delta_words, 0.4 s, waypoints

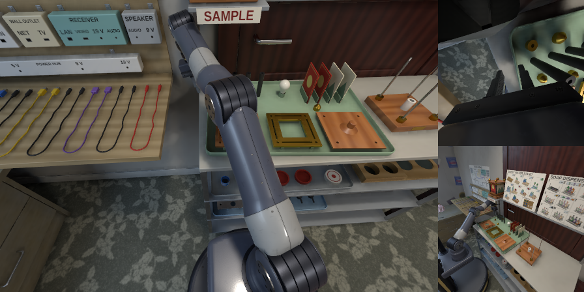R -59 438 637, 23 97 1, 97 -23 7, 34. Base. Camera 478, 0 78 62, 100 0 0

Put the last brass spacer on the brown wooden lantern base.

R right 63 up 3 away 41 tipaway 2 cw 4 tipleft 12 B500500500
